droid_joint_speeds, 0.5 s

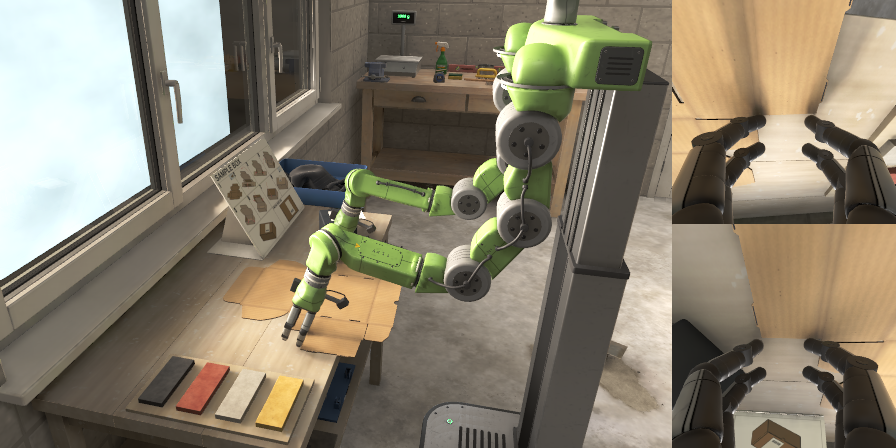R joints 0 -8 35 74 26 -98 -60, 548 -217 23, 31 -7 -95, 2 100 -7, 44, tips 18 -30 147, 18 30 146, -18 30 147, -18 -30 147. L joints -1 -6 26 82 26 -101 -57, 540 215 23, 31 9 -95, -4 100 8, 42, tips 18 30 147, 18 -28 146, -18 -30 147, -18 30 147. Torso joints 720. Base. Camera 190 1238 822, 22 -88 -43, -97 -24 0

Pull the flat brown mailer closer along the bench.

[-0.13, -0.20, 0.15, 0.18, 0.06, -0.19, 0.20, 0.38, 0.000, -0.032, 0.000, 0.000, 0.044, -0.002, 0.000, 0.032, 0.000, 0.000, -0.032, 0.000, 0.13, 0.08, 0.06, -0.05, 0.24, -0.08, -0.04, 0.30, 0.000, 0.032, 0.000, 0.000, -0.046, -0.008, 0.000, -0.032, 0.000, 0.000, 0.032, 0.000, 0.000, 0.000, 0.000, 0.000]
